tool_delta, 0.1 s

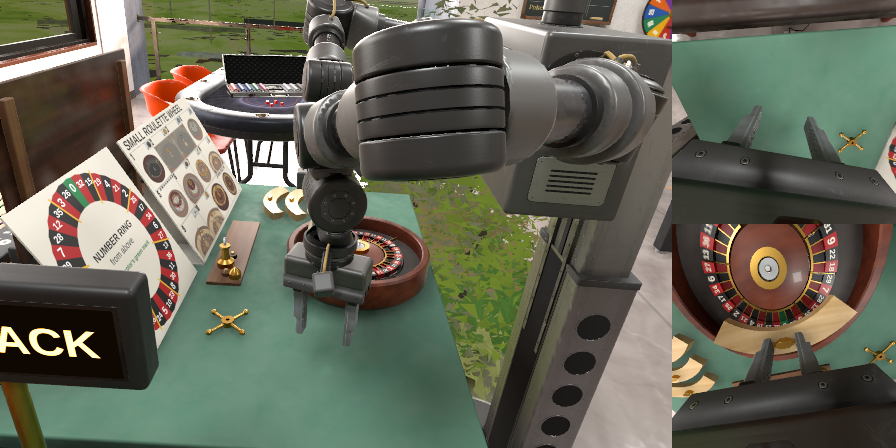R -10 443 890, 0 100 0, -2 0 -100, 31. L 12 439 540, 0 100 0, -95 0 30, 60. Base. Camera 557, 3 45 89, 100 -6 0

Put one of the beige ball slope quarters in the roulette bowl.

R498500502500500500469 L500500500 B500500500
